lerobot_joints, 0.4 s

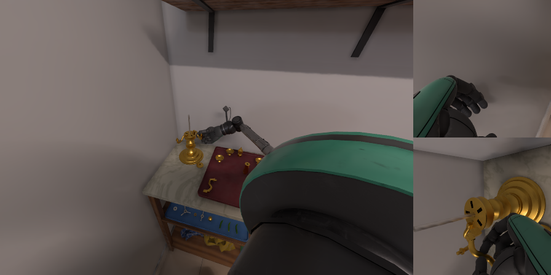R joints 12 51 9 67 108 -69 60, 518 -452 204, 40 92 4, 57 -22 -79, 0, tips 18 36 106, 19 55 108, 7 45 63, -10 42 56, -22 42 51. L joints -41 12 0 132 3 -55 6, 268 230 -13, -3 4 -100, -100 5 3, 39, tips 15 -20 124, 21 -74 125, 4 -74 126, -12 -75 122, -28 -76 109. Torso joints 377. Base. Head -46 34. Camera 71 -64 602, 57 -59 -57, -72 -70 1
{"right_j1.pos": 11.8, "right_j2.pos": 51.5, "right_j3.pos": 8.6, "right_j4.pos": 66.6, "right_j5.pos": 107.7, "right_j6.pos": -69.3, "right_j7.pos": 60.2, "right_grip.pos": 0, "right_thumb_x.pos": 17.9, "right_thumb_y.pos": 35.6, "right_thumb_z.pos": 105.6, "right_index_x.pos": 18.8, "right_index_y.pos": 54.6, "right_index_z.pos": 107.5, "right_middle_x.pos": 6.7, "right_middle_y.pos": 44.9, "right_middle_z.pos": 62.6, "right_ring_x.pos": -10.5, "right_ring_y.pos": 42.3, "right_ring_z.pos": 55.8, "right_little_x.pos": -22.1, "right_little_y.pos": 42.1, "right_little_z.pos": 50.6, "left_j1.pos": -41.2, "left_j2.pos": 11.7, "left_j3.pos": 0.2, "left_j4.pos": 132.1, "left_j5.pos": 2.9, "left_j6.pos": -54.5, "left_j7.pos": 6.2, "left_grip.pos": 41, "left_thumb_x.pos": 14.7, "left_thumb_y.pos": -19.7, "left_thumb_z.pos": 124.3, "left_index_x.pos": 21.0, "left_index_y.pos": -73.6, "left_index_z.pos": 125.4, "left_middle_x.pos": 4.1, "left_middle_y.pos": -73.6, "left_middle_z.pos": 125.5, "left_ring_x.pos": -12.4, "left_ring_y.pos": -74.6, "left_ring_z.pos": 121.7, "left_little_x.pos": -27.6, "left_little_y.pos": -76.5, "left_little_z.pos": 109.2, "t1.pos": 376.6, "forward.pos": 0.0, "left.pos": 0.0, "turn_left.pos": 0.0, "pan.pos": -45.8, "tilt.pos": 34.1}

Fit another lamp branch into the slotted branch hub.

{"right_j1.pos": 18.3, "right_j2.pos": 50.6, "right_j3.pos": 4.2, "right_j4.pos": 61.0, "right_j5.pos": 105.7, "right_j6.pos": -70.4, "right_j7.pos": 58.7, "right_grip.pos": 0, "right_thumb_x.pos": 18.6, "right_thumb_y.pos": 40.7, "right_thumb_z.pos": 103.1, "right_index_x.pos": 19.8, "right_index_y.pos": 49.0, "right_index_z.pos": 104.5, "right_middle_x.pos": 6.8, "right_middle_y.pos": 45.0, "right_middle_z.pos": 62.6, "right_ring_x.pos": -10.7, "right_ring_y.pos": 42.5, "right_ring_z.pos": 55.7, "right_little_x.pos": -21.7, "right_little_y.pos": 42.1, "right_little_z.pos": 50.4, "left_j1.pos": -41.3, "left_j2.pos": 11.7, "left_j3.pos": 0.3, "left_j4.pos": 132.2, "left_j5.pos": 2.9, "left_j6.pos": -54.4, "left_j7.pos": 6.2, "left_grip.pos": 41, "left_thumb_x.pos": 14.8, "left_thumb_y.pos": -19.3, "left_thumb_z.pos": 124.5, "left_index_x.pos": 20.9, "left_index_y.pos": -73.8, "left_index_z.pos": 125.5, "left_middle_x.pos": 4.1, "left_middle_y.pos": -73.7, "left_middle_z.pos": 125.2, "left_ring_x.pos": -12.5, "left_ring_y.pos": -75.0, "left_ring_z.pos": 121.7, "left_little_x.pos": -27.5, "left_little_y.pos": -76.6, "left_little_z.pos": 109.1, "t1.pos": 376.6, "forward.pos": 0.0, "left.pos": 0.0, "turn_left.pos": 0.0, "pan.pos": -45.7, "tilt.pos": 34.1}
